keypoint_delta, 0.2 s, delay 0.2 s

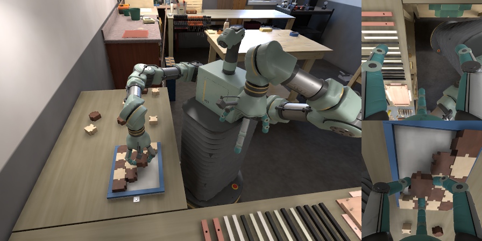R -149 630 500, 0 100 0, -95 0 30, 49, tips 0 -32 146, 29 16 147, -28 16 146. L 208 413 441, 0 100 0, -62 0 79, 142, tips 0 82 147, 71 -41 147, -71 -41 147. Base. Camera 703, 2 64 76, 100 -3 0

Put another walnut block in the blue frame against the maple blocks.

R499500502487501505515501496t500511496i484492494m515494495 L500500500500500500500500500 B500500500
